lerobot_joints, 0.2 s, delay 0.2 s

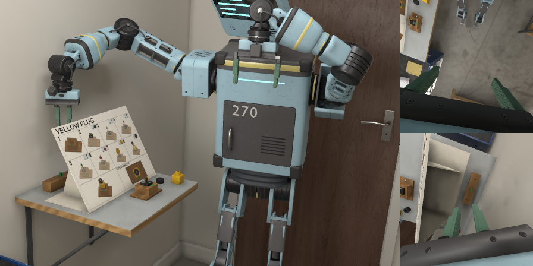R joints 0 119 -19 83 -55 69 -38, 335 -652 240, 0 1 -100, 37 -93 -1, 26. L joints 121 13 -69 88 113 -115 85, 365 27 463, 1 0 -100, 0 100 0, 110. Torso joints 512. Base. Camera 1828 285 714, -92 -27 -27, -29 96 5
{"right_j1.pos": -0.2, "right_j2.pos": 119.3, "right_j3.pos": -18.7, "right_j4.pos": 82.8, "right_j5.pos": -54.7, "right_j6.pos": 69.0, "right_j7.pos": -38.5, "right_grip.pos": 23, "left_j1.pos": 120.9, "left_j2.pos": 12.5, "left_j3.pos": -68.6, "left_j4.pos": 87.9, "left_j5.pos": 112.7, "left_j6.pos": -115.1, "left_j7.pos": 84.7, "left_grip.pos": 100, "t1.pos": 512.4, "forward.pos": 0.0, "left.pos": 0.0, "turn_left.pos": 0.0}

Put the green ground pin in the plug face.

{"right_j1.pos": -11.7, "right_j2.pos": 109.7, "right_j3.pos": -13.5, "right_j4.pos": 80.8, "right_j5.pos": -62.3, "right_j6.pos": 60.7, "right_j7.pos": -47.0, "right_grip.pos": 23, "left_j1.pos": 120.9, "left_j2.pos": 12.5, "left_j3.pos": -68.6, "left_j4.pos": 87.9, "left_j5.pos": 112.7, "left_j6.pos": -115.1, "left_j7.pos": 84.7, "left_grip.pos": 100, "t1.pos": 512.4, "forward.pos": 0.0, "left.pos": -0.1, "turn_left.pos": 0.0}
